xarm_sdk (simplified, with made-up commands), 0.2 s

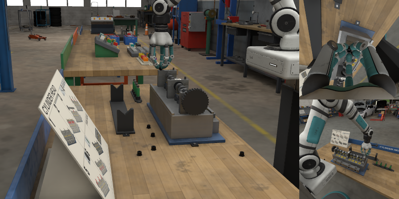R 511 -229 198, 0 0 -100, -80 60 0, 20, tips 0 -18 146, 17 -5 146, 11 14 146, -11 14 146, -17 -6 146. Base. Camera 825 1316 466, -16 -95 -26, -99 17 1
arm.set_servo_cartesian([511.5, -229.0, 197.9, 179.9, -0.1, -127.2])
arm.set_gripper_position(106)
arm.move_thumb(0.0, -17.8, 146.2)
arm.move_index(16.6, -5.2, 145.9)
arm.move_middle(10.6, 14.4, 146.3)
arm.move_ring(-10.8, 14.3, 146.3)
arm.move_little(-17.2, -5.9, 146.4)
base.move(0.0, 0.0, 0.0)

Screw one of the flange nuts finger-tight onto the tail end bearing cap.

arm.set_servo_cartesian([511.1, -229.3, 194.0, 179.8, -0.1, -126.7])
arm.set_gripper_position(81)
arm.move_thumb(0.0, -13.8, 146.2)
arm.move_index(13.6, -4.2, 145.9)
arm.move_middle(8.6, 11.4, 146.2)
arm.move_ring(-7.8, 11.3, 146.3)
arm.move_little(-13.2, -3.9, 146.4)
base.move(0.2, 0.0, 0.0)
